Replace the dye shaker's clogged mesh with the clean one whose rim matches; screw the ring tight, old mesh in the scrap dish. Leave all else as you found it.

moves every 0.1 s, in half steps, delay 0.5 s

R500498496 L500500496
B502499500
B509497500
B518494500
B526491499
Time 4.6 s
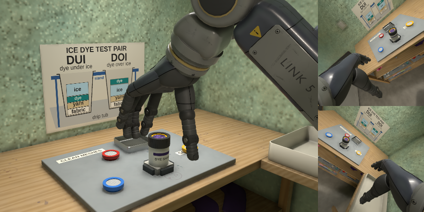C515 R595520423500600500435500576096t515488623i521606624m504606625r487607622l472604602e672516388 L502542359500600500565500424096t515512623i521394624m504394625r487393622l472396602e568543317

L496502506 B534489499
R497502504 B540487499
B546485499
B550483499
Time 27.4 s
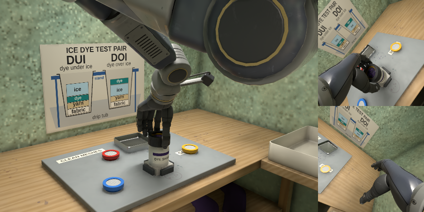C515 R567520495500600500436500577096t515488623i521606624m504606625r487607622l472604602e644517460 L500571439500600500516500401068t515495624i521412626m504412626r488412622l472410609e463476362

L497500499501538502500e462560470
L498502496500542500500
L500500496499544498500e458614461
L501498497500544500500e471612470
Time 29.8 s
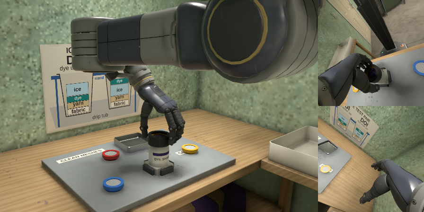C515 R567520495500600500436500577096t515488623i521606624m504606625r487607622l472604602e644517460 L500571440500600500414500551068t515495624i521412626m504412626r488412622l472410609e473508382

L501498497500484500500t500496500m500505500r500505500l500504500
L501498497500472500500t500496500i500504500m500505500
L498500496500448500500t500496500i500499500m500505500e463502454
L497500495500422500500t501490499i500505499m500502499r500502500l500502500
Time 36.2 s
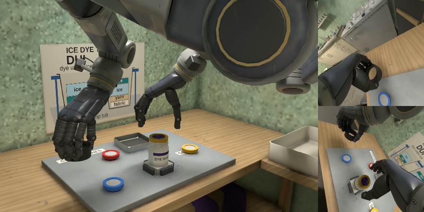C515 R500561440500600500401500516080t515499625i521594625m504594625r488595622l472595606e596532464 L456566405500600500559500581052t515486625i521419626m504420626r488426622l472424609e462477361

R504498498 L503498501
hold
R504498498
L502500499
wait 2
L502498499
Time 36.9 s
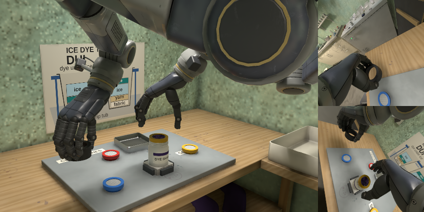C515 R501561440500600500401500516080t515499625i521594625m504594625r488595622l472595606e596532464 L456566406500600500559500581052t515486625i521419626m504420626r488426622l472424609e462477362

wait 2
R500526500t500508500i500492500m500492500r500492500l500484503
R500550500t500511500i500488500m500488500r500488500l500480503
R500544500t500511500i500488500m500488500r500488500l500482502
R502526499t500510500i500488500m500488500r500488500l500495500
R502512499t500510500i500489500m500489500r500489500l500498500
Rt500510500i500495500m500495500r500495500
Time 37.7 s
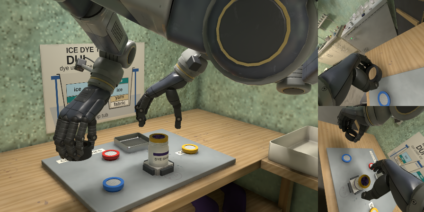C515 R500563440500600500401500516077t515501625i521593625m504593625r488593622l472592607e597533463 L456566406500600500559500581052t515486625i521419626m504420626r488426622l472424609e462477362

Rt500499500i500499500r500495500l500498500
Rt500502499i500497499r500496500l500498500
Rt501507499i500494499m500498499
Rt501512498i500493499m500497499
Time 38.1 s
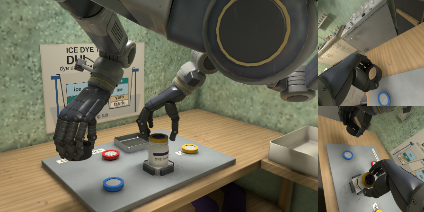C515 R500570440500600500401500516048t515514625i521577626m504577625r488577622l472576609e598537461 L456566406500600500559500581052t515486625i521419626m504420626r488426622l472424609e462477362

hold
Rt501513498i500491499m500495499r500497500l500497500
Ri499490499
hold
R502496499
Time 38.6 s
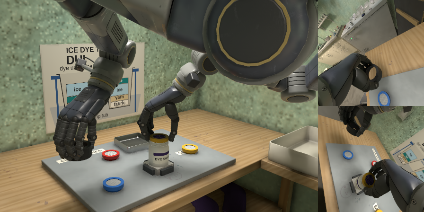C515 R500570440500600500401500516045t515515624i521576625m504576625r488571622l472574609e598537461 L456566406500600500559500581052t515486625i521419626m504420626r488426622l472424609e462477362

R502488499e496488506
R499476503
R489468523
R476466550
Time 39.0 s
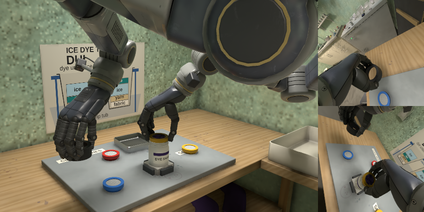C515 R500570440500600500401500516044t515517624i521576626m504575625r488569622l472571609e598537461 L456566406500600500559500581052t515486625i521419626m504420626r488426622l472424609e462477362

R462486575
R456510591e478482504
R455532594e475490499
R457546589e470500493
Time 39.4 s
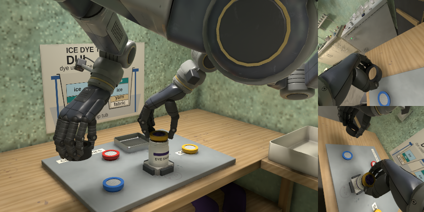C515 R500567441500600500401500516044t515516624i521576626m504575625r488568622l472571609e597534463 L456566406500600500559500581052t515486625i521419626m504420626r488426622l472424609e462477362

R462558577e467508487
R468562565e466510486
R477552547e471508487
R487538531
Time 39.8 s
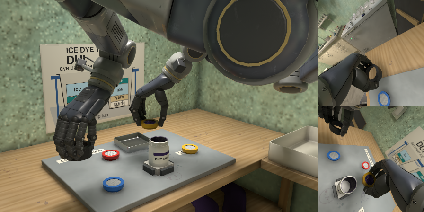C515 R491566458501600500401501516044t515516624i521575626m504575625r488568622l472571609e592530464 L456566406500600500559500581052t515486625i521419626m504420626r488426622l472424609e462477362

R495520516
R498508505
hold
hold
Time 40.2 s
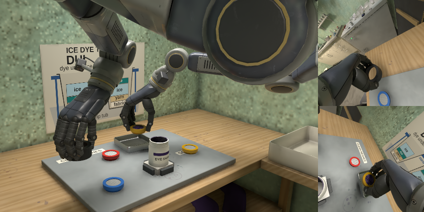C515 R483578475501600499401501516044t515516624i521575626m504575625r488568622l472571609e585531461 L456566406500600500559500581052t515486625i521419626m504420626r488426622l472424609e462477362

hold
R502516499
R502532499t500512498
R502530499
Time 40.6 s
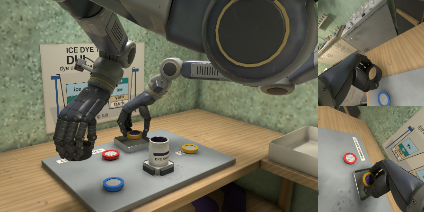C515 R481582478500600500401500516044t515516624i521575626m504575625r488568622l472571609e584532461 L456566406500600500559500581052t515486625i521419626m504420626r488426622l472424609e462477362

R504518498
R503508496
hold
R502498499
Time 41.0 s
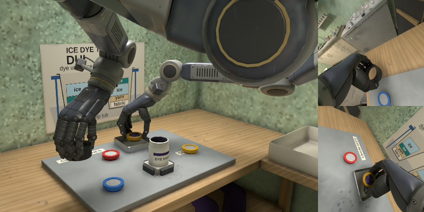C515 R481586478500600500401500516044t515516624i521575626m504575625r488568622l472571609e583534460 L456566406500600500559500581052t515486625i521419626m504420626r488426622l472424609e462477362

hold
Rt500510499i500493499m500497500
R501500497t500503500i500498500m500499500
R501500497500498500500t500499500i500501500m500501500r500501500l500501500
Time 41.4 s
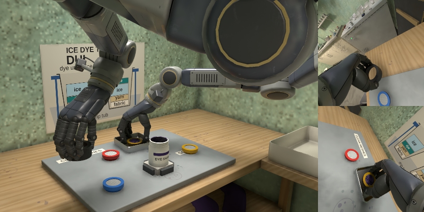C515 R481589478500600500401500516044t515516624i521575626m504574625r488568622l472571609e583535459 L456566406500600500559500581052t515486625i521419626m504420626r488426622l472424609e462477362

Rt500498500i500502500m500502500r500503500l500503500
R504492498500502500500t500497500i500503500m500504500r500504500l500504500
R504476498t500496500i500504500m500504500r500505500l500505500
R506460499t500489500i500512500m500512500r500519500l500517499
R529452495t501486500i500516500m500516500r500519501l500519498
R557454489500502500500t501489500l501515498e556494519
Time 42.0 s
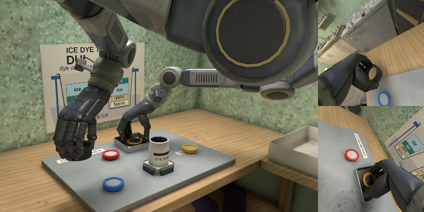C515 R481589478500600500401500515046t514515624i521576626m504575625r488569622l472571609e583535459 L456566406500600500559500581052t515486625i521419626m504420626r488426622l472424609e462477362

R583468483r500509499e581506515
R602482480500502500500l501503499e594520504
R608494479500504500500l500502499e599528493
R608500479500504500500e597528485
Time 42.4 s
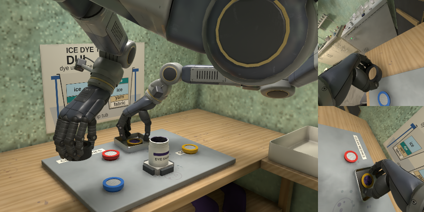C515 R482583478500600500401500516062t514507624i521585626m504584625r488581622l472584610e586533461 L456566406500600500559500581052t515486625i521419626m504420626r488426622l472424609e462477362

R602506480499504498500
R592508483
R567512487
R542518490499500498500
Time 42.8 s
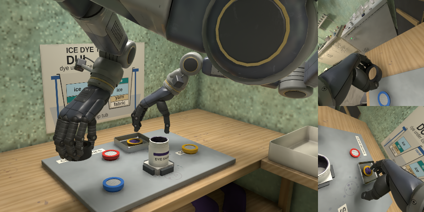C515 R501577475499600501402499518080t515499624i521594626m504594625r488594622l473595607e607537462 L456566406500600500559500581052t515486625i521419626m504420626r488426622l472424609e462477362

R520516495
R505508497
hold
hold
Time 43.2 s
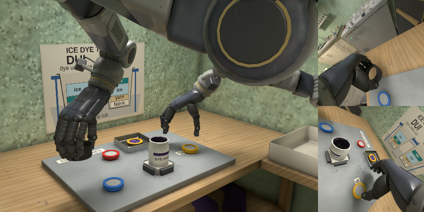C515 R522578471499600501402499521080t515499624i521594626m504594625r488595621l473594608e625543456 L456566406500600500559500581052t515486625i521419626m504420626r488426622l472424609e462477362

hold
hold
Li498510499
hold
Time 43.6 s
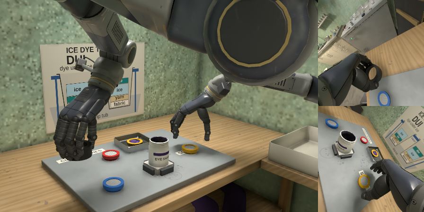C515 R525581471500600500402500521080t515499624i521594626m504594625r488595621l473594608e627544454 L456566406500600500559500581052t515486625i521419626m504420626r488426622l472424609e462477362

hold
R502526499t500509500i500494500m500492500r500491500l500491502
R502548499t500513500i500490500m500488500r500488500l500487502
R501544497t500512500i500490500m500488500r500488500l500487501
R501526497t500511500i500490500m500488500r500488500e499506494
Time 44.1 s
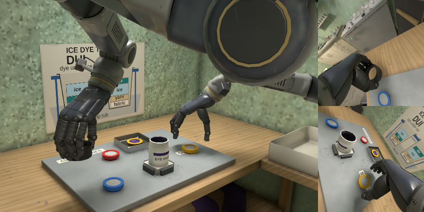C515 R525581470500600500402500521080t515499624i521594626m504594625r488595621l473594608e627544454 L456566406500600500559500581052t515486625i520419626m504420626r488426622l472424609e462477362

Rt500511500i500490500m500489500r500489500l499495499e500498500
R502502499t500509500i500489500m500495500r500495500
Rt500498500i500494500m500499500r500496500
Rt500501499i500499499m500498499r500496500l500497500
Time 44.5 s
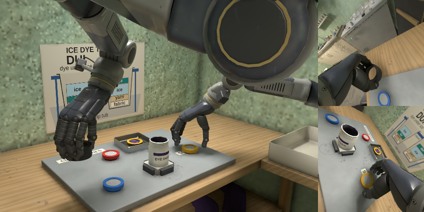C515 R525589471500600500402500521060t515510624i521586626m504584625r488584621l473580610e627548451 L456566406500600500559500581052t515486625i520419626m504420626r488426622l472424609e462477362

Rt500507499i500497499m500497499
Rt501515498i500496499m500496499
Ri500494499
Rt501514498i500493499m501495499r500499500l500498500
